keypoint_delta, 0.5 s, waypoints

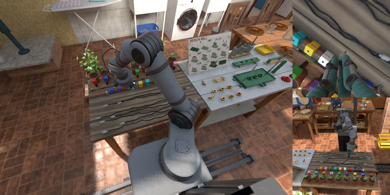R -115 665 569, 9 94 32, 7 32 -95, 10. Base. Head -17 54. Camera 790, 0 81 59, 100 0 0

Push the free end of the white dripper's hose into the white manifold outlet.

R548531538438460551440466577 B500500500
